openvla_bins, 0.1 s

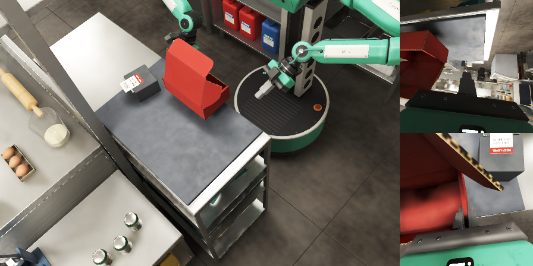R -78 -275 1549, -21 75 62, -69 -57 45, 9. L 212 -135 1308, -65 65 39, 42 74 -53, 0. Base. Camera 2161, -14 -51 -85

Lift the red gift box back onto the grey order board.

123 137 128 128 128 128 14 116 121 134 123 120 134 1 128 128 128
